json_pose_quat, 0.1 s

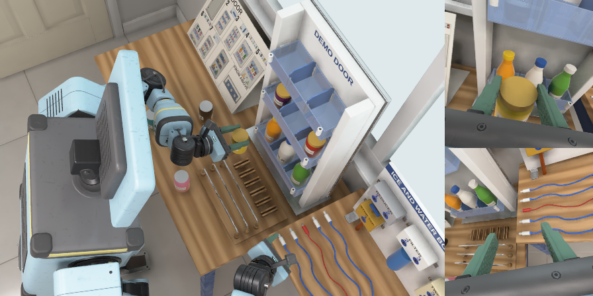R 533 -175 307, 58 47 -66, 47 -86 -21, 65. L 492 208 267, 91 25 -32, 27 -96 0, 51. Base. Camera 253 -499 1712, 11 42 -90, 98 -18 4
{"right": {"position": [0.533, -0.175, 0.307], "rotation": [0.190, -0.893, -0.183, -0.364], "gripper": 0.065}, "left": {"position": [0.492, 0.208, 0.267], "rotation": [0.080, -0.804, -0.110, -0.578], "gripper": 0.051}, "base": [0.000, 0.000, 0.000]}

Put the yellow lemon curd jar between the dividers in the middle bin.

{"left": {"position": [0.515, 0.188, 0.311], "rotation": [0.077, -0.803, -0.103, -0.582], "gripper": 0.041}}
